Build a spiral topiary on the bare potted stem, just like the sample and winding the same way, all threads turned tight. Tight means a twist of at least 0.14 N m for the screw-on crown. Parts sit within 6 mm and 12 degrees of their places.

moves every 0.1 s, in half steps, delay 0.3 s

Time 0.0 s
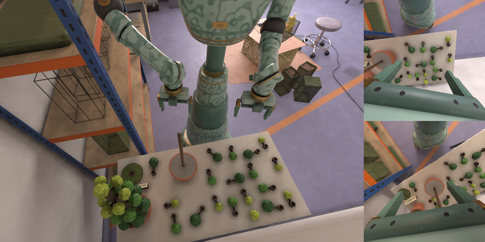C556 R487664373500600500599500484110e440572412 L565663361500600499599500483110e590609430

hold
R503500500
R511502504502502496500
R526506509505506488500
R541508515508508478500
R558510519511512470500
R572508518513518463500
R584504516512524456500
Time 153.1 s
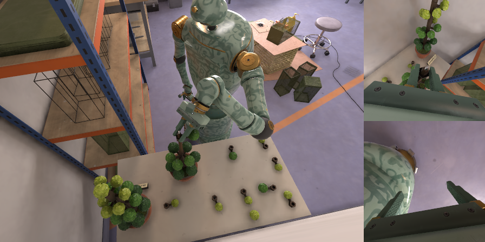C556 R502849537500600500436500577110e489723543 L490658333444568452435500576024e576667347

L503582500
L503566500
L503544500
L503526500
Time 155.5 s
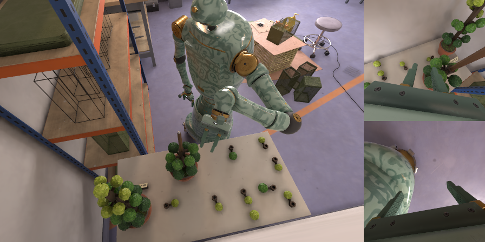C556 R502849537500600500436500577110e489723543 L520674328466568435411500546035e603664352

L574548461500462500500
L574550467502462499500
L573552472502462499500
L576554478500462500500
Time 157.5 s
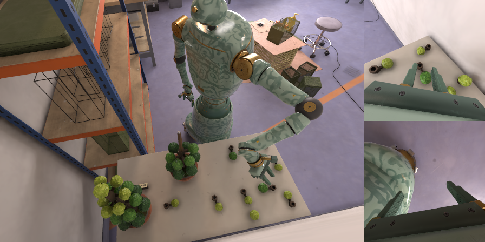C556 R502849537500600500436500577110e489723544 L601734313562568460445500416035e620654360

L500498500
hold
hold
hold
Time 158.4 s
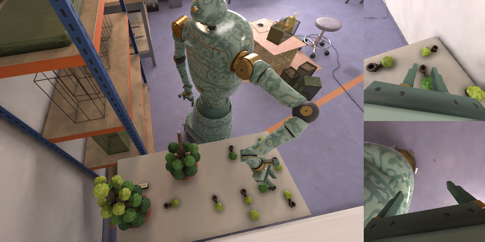C556 R502849537500600500436500577110e489723543 L605741312564568464451500413035e619659360

L507530496
L503516500
hold
hold
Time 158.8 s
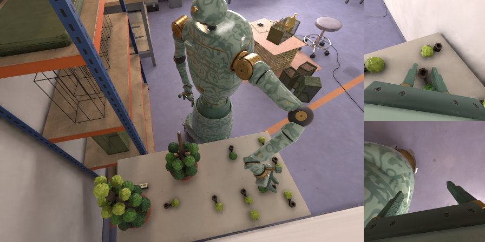C556 R502849537500600500436500577110e489723544 L609751308564568464451501413035e618666360

L500498500501500502483
hold
hold
hold
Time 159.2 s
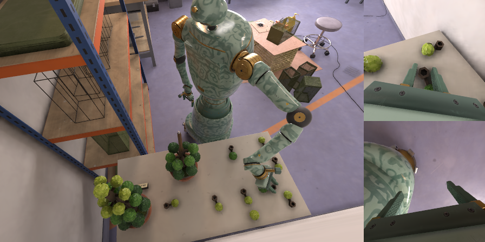C556 R502849537500600500436500577110e489723544 L610753309564568464451501413035e618667360

L500494500
L500468500500500500492
L497438500500502500500
L489414499500514500500
L476402497500528500500
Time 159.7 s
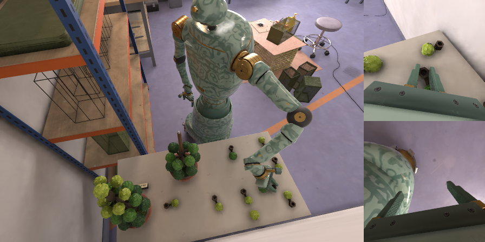C556 R502849537500600500436500577110e489723544 L610752308564568465451501413024e618664360

L458402496500534500500
L442406496500536500500
L429416497502538499500
L421422496502538499500
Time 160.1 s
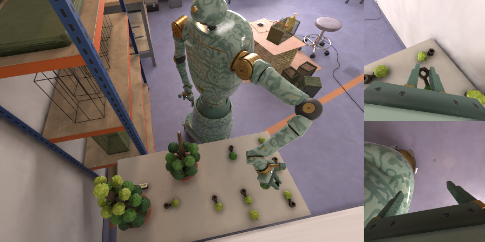C556 R502849537500600500436500577110e489723543 L606733308558568456439500421024e621645361

L417426497500538500500e509478511
L413428500501538502500
L410432502501538502500
L410434502500538500500
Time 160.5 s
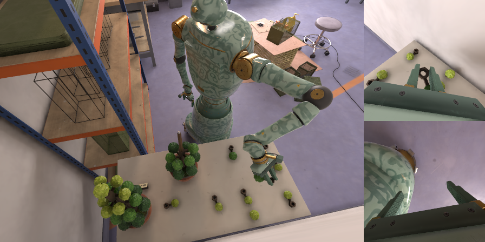C556 R502849537500600500436500577110e489723544 L590715308544568442419501441024e622637363

L409436503500538500500
L409436506501538502500
L408436509501538502500
L408434512500538500500
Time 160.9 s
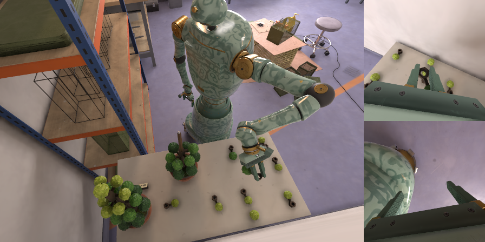C556 R502849537500600500436500577110e489723544 L571700308526569432406501466024e622637363

L411434515498538501500
L413434518500538503500
L413432521500538503500
L416430524498538501500
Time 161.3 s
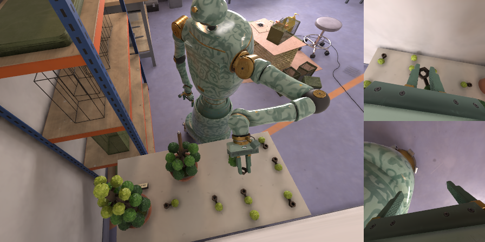C556 R502849537500600500436500577110e489723544 L551686311505570428400502494024e619648359

L417430528498538501500
L419428534498538501500
L423426539500538503500
L425426542500538503500
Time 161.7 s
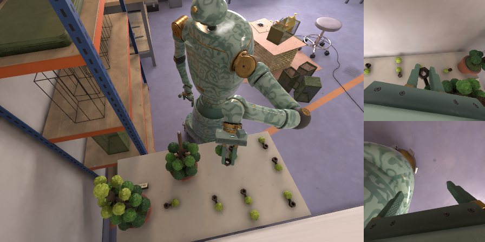C556 R502849537500600500436500577110e489723544 L535673315486569429402500519024e609662355

L429426546498538501500
L432426552498538501500
L435428557500536503500
L443434556500534503500e450458490
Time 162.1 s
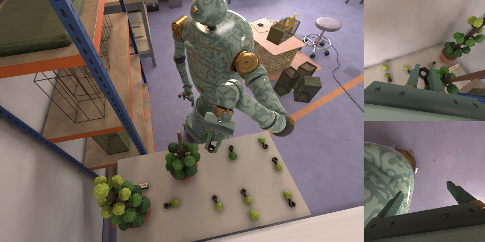C556 R502849537500600500436500577110e489723544 L516655325464569437413500549024e589662348

L453446547500530503500
L466460537500524500500
L481480521500512500500
hold
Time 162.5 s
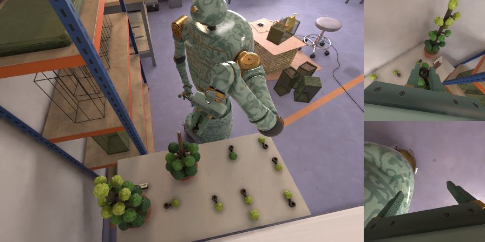C556 R502849537500600500436500577110e489723544 L503640337448568448429500570024e578654345

hold
hold
hold
hold
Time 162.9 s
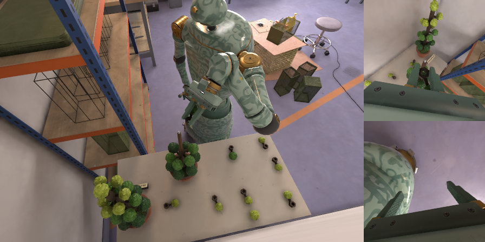C556 R502849537500600500436500577110e489723544 L499636340444568452435500576024e575652345

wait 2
L489502491
L476504481500502500500
L471504478
L472502479
L475502482
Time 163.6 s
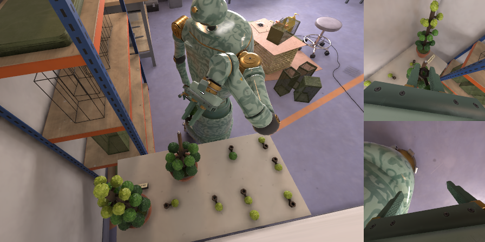C556 R502849537500600500436500577110e489723544 L498637339444568452435500576024e572654345

L479504484500502500500
L483510489
L491514492
L497518497e495524504
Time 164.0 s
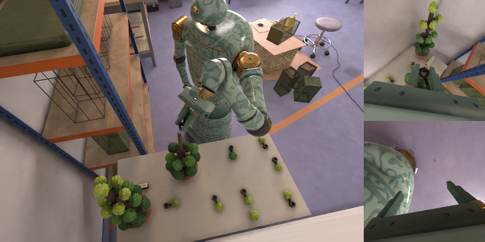C556 R502849537500600500436500577110e489723544 L493638335444568453435500576024e568656346

L500522500
L501526502
L501526502
L500534500
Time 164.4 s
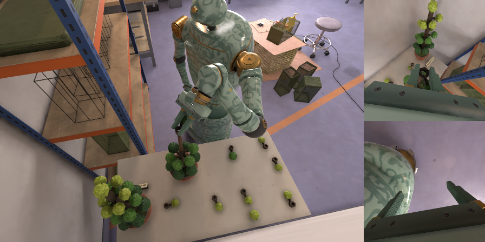C556 R502849537500600500436500577110e489723544 L490641333444568453436500577024e565659346

L500546500
L502560499
L502570499e513562515
L500574500e512566521
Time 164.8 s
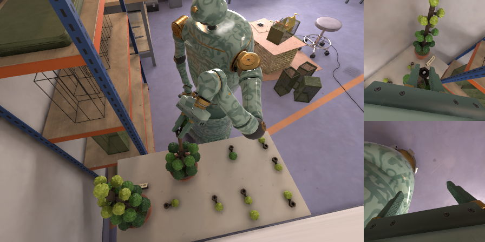C556 R502849537500600500436500577110e490723543 L490647333444568453436500577024e566665347

L500574500e516562523
L503572500e521558524
L502572499e521556524
L502558499e516542523
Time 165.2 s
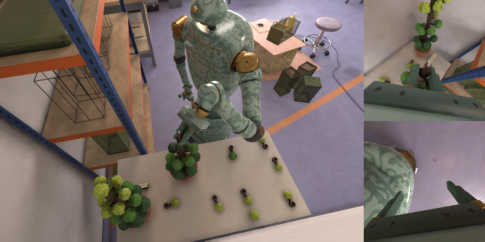C556 R502849537500600500436500577110e489723543 L490661333443568453436500577024e570677350

L503542500e511530517
L503528500e509518511
L500518500
L502508499
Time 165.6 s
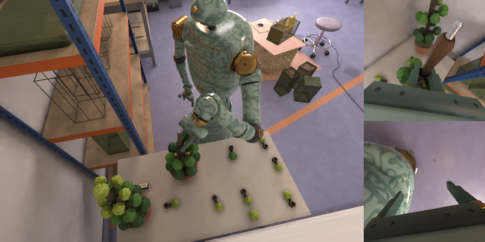C556 R502849537500600500436500577110e489723543 L490677333443568454436499577024e574690356

hold
hold
L502508499502500499511
hold
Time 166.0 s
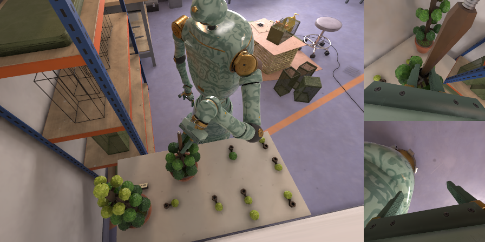C556 R502849537500600500436500577110e489723543 L490679333443567453436500577024e575691357

hold
hold
L506482508
L521460519
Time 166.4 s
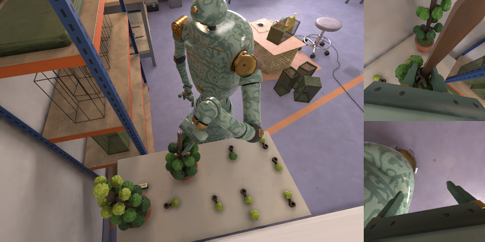C556 R502849536500600500436500577110e489723543 L490681333443568453436500577035e575692357

L532444528500494500500
L537436532500486500500
L534440531500478500500
L530448532502468499500
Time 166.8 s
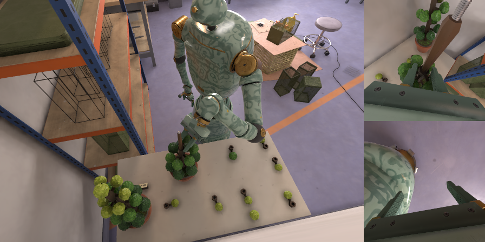C556 R502849537500600500436500577110e489723544 L493675335444568453436500577035e576689355

L524456538502464499500
L519464544500464500500
L514480548500462500500e484366487
L510500552502462499500e473364499
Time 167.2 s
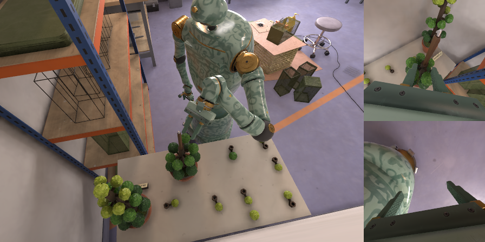C556 R502849537500600500436500577110e489723544 L501662344456568441420500560035e577666347

L509522548502462499500e465382508
L509540539502462499500e460398515
L516550528502462499500e458416522
L522554520502462499500e461430522
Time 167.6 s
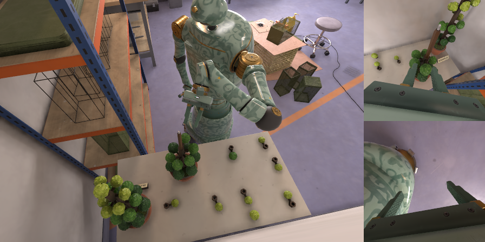C556 R502849537500600500436500577110e489723543 L503661353472568432408501539035e574645345

L528556515502462499500e461438525
L533554509500462500500e464454522
L538552508500462500500e464474517
L539552506502462499500e466488513
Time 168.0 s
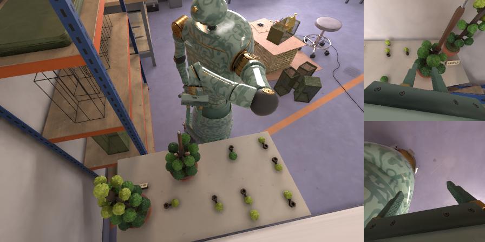C556 R502849537500600500436500577110e489723544 L508674358495568426400501507035e563623351

L539550506502462499500e469494510
L540550508502464499500e471506506
L542550506500464500500
L543550508500462500500
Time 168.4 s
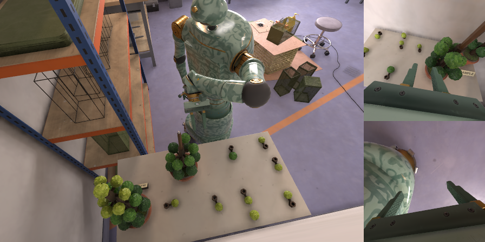C556 R502849537500600500436500577110e489723544 L516685359517567428402501479035e556619354

L543548508500462500500e483524496
L542546506500462500500
L543548508500462500500
L542548509502462499500
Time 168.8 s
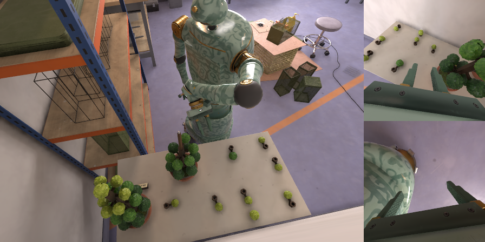C556 R502849537500600500436500577110e490723543 L524694360534567434410501456035e552620355

L542548509503464500500
L542548509501464502500
L542548512498462501500e513536484
L539548512500462500500
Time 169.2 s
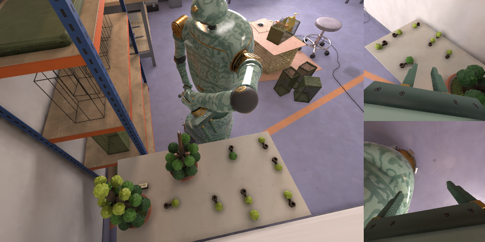C556 R502849537500600500436500577110e490723543 L534706362553567448429501430035e550628353

L539550512501464502500e521546485
L537550510501464502500e534552482
L537550510500462500500e540558482
L537550510500462500500e545560485
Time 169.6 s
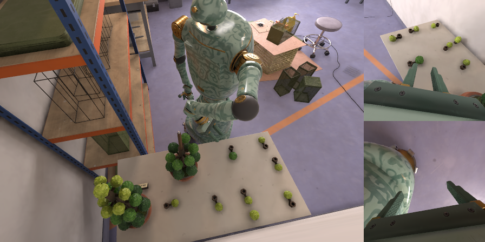C556 R502849537500600500436500577110e489723544 L543717364565567464451501413035e553636349

L536550512500462500500e543552490
L533550511498462501500e546552493
L530550511498464501500e546548495
L531546508501468502500
